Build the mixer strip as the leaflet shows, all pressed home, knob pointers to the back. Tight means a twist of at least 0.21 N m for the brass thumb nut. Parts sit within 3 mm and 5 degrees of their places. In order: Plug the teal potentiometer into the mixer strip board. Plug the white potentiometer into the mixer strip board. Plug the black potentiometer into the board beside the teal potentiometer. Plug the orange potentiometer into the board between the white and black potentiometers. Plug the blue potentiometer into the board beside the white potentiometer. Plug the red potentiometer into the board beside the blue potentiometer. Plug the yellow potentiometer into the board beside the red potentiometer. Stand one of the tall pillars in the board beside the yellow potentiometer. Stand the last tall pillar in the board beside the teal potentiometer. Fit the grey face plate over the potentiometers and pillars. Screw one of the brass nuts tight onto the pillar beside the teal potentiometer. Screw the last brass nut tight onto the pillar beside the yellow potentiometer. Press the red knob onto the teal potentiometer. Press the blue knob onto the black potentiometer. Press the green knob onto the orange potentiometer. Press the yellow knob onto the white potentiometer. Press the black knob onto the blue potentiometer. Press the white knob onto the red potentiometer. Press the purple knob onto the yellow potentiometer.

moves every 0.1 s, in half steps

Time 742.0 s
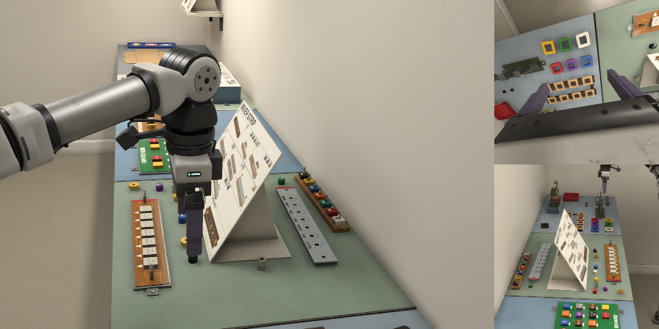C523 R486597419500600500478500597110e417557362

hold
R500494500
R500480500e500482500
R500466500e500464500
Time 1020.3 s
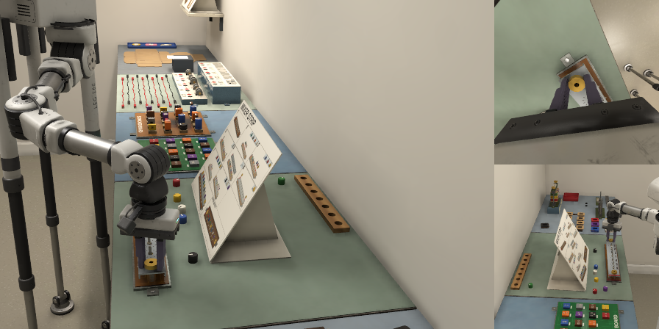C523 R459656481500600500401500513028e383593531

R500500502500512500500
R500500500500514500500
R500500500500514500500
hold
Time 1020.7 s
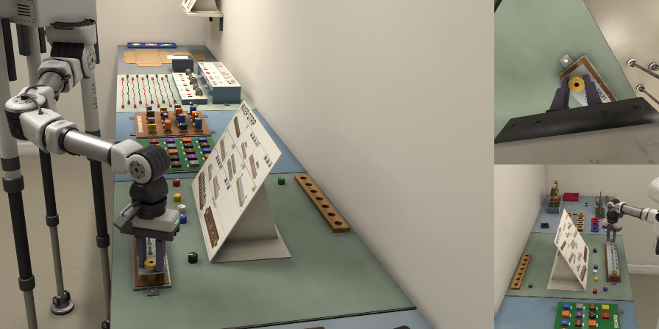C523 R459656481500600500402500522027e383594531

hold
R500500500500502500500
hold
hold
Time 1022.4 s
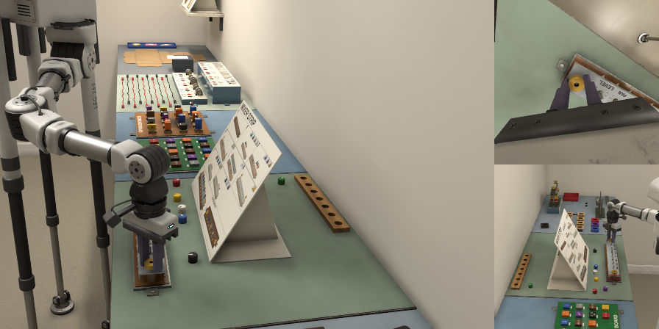C523 R459656481500600500419500558027e383594531

hold
hold
R500500500500506500500
R500500500500512500500
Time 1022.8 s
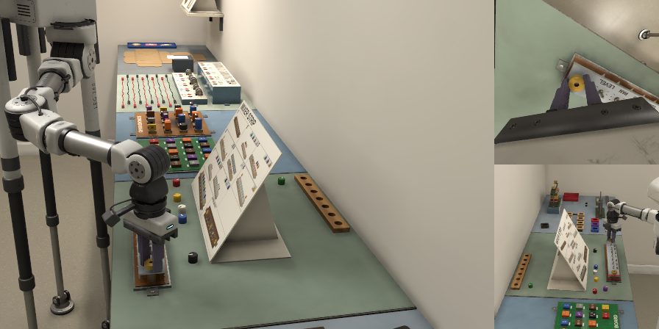C523 R459656481500600500420500561027e383594531

R500500500500514500500
R500500500500514500500
R500500500500510500500
hold
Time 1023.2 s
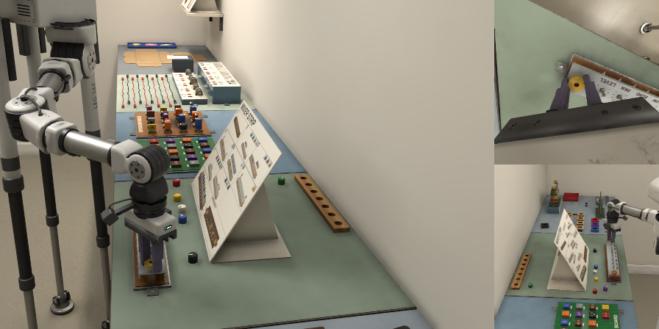C523 R459656481500600500425500566027e383594531

hold
R500500500500502500511
hold
hold
hold
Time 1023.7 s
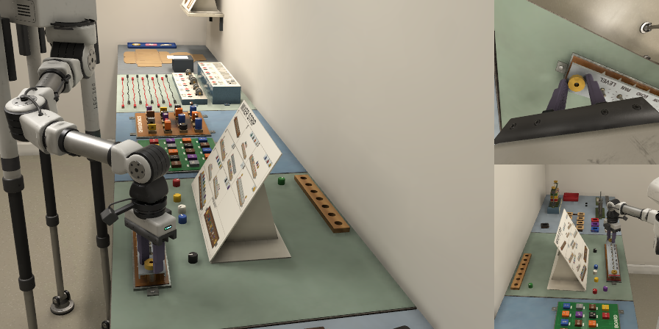C523 R459656481500600500426500567038e383594531

hold
hold
R500488500
R500464500
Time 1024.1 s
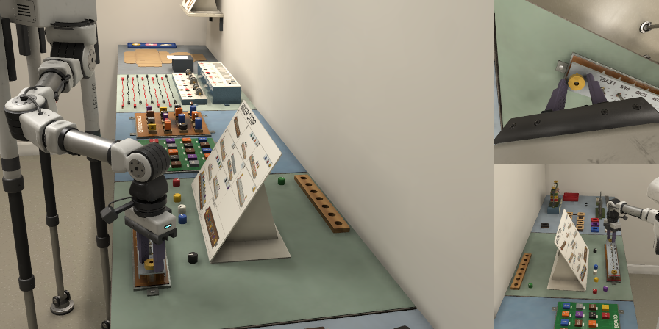C523 R459655481500600500426500567038e382594531

R499448506500500500497
R498448519
R500462545500490500500
R499478582500472500500e458508503
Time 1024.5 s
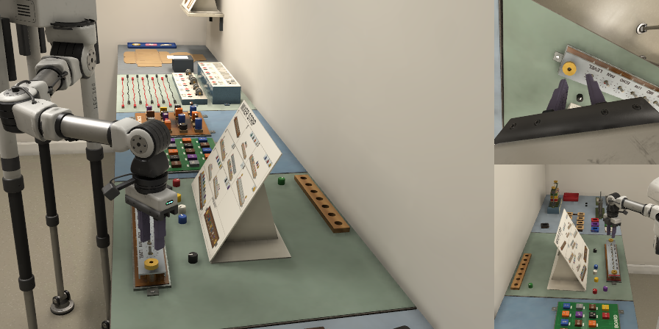C523 R459645488500600499422501563035e379589530

R498492603502452500500e456512503
R498498603502436502500e462508504
R496500595502426502500
R499500588502422500500
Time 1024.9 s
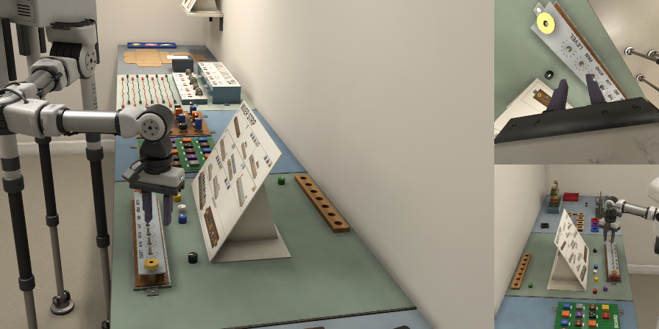C523 R458644510500600500402500519035e370591531

R498502584502422500500
R498502584500422500500
R497500582500422500500
R499500582502422500500
